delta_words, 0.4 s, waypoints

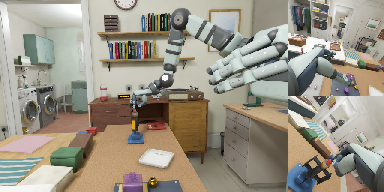R -48 180 838, -37 93 -2, -93 -37 -4, 0, tips 18 38 68, 14 43 105, 5 37 62, -9 33 55. L 136 7 254, -43 48 77, 89 4 46, 81, tips 13 10 103, 18 -89 104, 3 -89 105, -11 -90 102. Base. Camera 338, 0 14 99, 100 2 0

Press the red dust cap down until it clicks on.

R up 2 away 1 tipright 2t500501501i501492497m500500500r500500500 L left 5 down 1 away 1 tipaway 0
